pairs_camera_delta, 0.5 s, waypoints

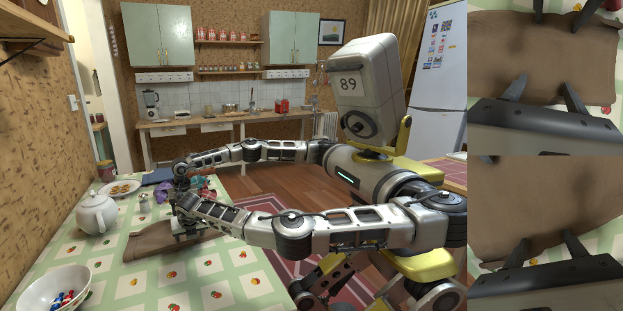R -194 242 899, 4 95 31, -95 13 -28, 69. L -152 277 774, -13 66 74, 95 -13 29, 70. Base. Camera 1268, -4 -95 -31

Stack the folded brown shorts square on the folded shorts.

R: position x=+0 y=+2 z=+1 grip=-9 | L: position x=+0 y=+2 z=+1 rotation rx=+0.0 ry=+0.0 rz=-0.1 grip=-11 | base forward=+0 left=+0 turn_left=+0.0
